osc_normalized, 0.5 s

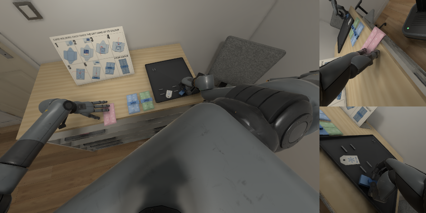R 359 -446 883, 0 0 -100, 99 -15 0, 0, tips 17 35 107, 25 55 109, 6 44 67, -13 41 60. L 600 130 873, 40 11 -91, 27 94 23, 49, tips 71 -87 87, 34 -149 88, 6 -157 97, -22 -148 92. Base. Camera 99 -38 1529, 36 -28 -89, -61 -79 0

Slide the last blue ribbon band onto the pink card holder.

[-0.003, 0.004, 0.155, 0.000, 0.000, 0.000, 1.00, 0.000, 0.000, 0.000, 0.000, 0.000, 0.000, 0.000, 0.003, -0.018, 0.000, 0.006, -0.020, 0.000, 0.000, 0.000, 0.000, 0.000, 0.000, 0.02, 0.000, 0.000, 0.000, 0.000, 0.000, 0.000, 0.000, 0.000, 0.000, 0.000, 0.000, 0.000, 0.000, 0.000, 0.000]
